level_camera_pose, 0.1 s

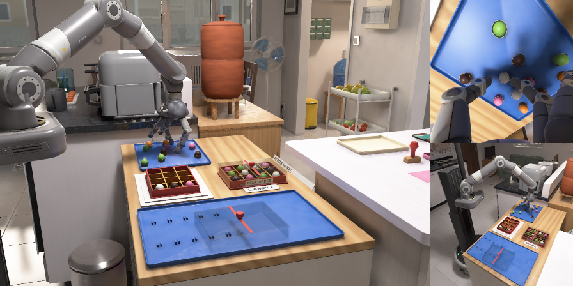R -166 469 1611, 0 100 -2, -79 1 61, 38, tips 0 -32 176, 30 125 157, 0 30 178, -30 125 157. Base. Camera 535, 0 29 96, 100 1 0
R459617653500600498421501561038t500500500i500500500m500500500r500500500 B500500500

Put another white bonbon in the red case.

R459618656501600499421501561038i500500499r500500499
